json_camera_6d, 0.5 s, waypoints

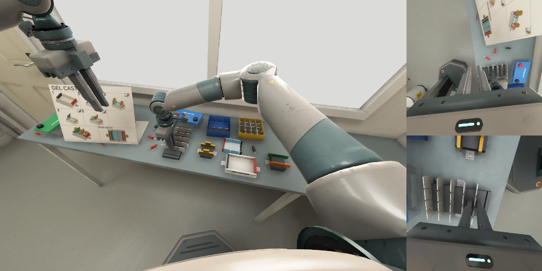R -157 57 702, 0 67 74, -21 72 -66, 16. L -335 -99 447, 0 67 74, 21 -72 66, 18. Camera 600, 0 -67 -74
{"right": {"position": [-0.157, 0.057, 0.702], "rotation": [0.978, 0.154, -0.138, -0.207, 0.724, -0.658], "gripper": 0.016}, "left": {"position": [-0.335, -0.099, 0.447], "rotation": [-0.979, -0.155, 0.136, 0.206, -0.722, 0.661], "gripper": 0.018}}

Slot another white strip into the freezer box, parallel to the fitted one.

{"right": {"position": [-0.157, 0.039, 0.683], "rotation": [0.978, 0.156, -0.135, -0.206, 0.725, -0.657], "gripper": 0.000}, "left": {"position": [-0.336, -0.100, 0.448], "rotation": [-0.979, -0.155, 0.136, 0.206, -0.722, 0.661], "gripper": 0.018}}
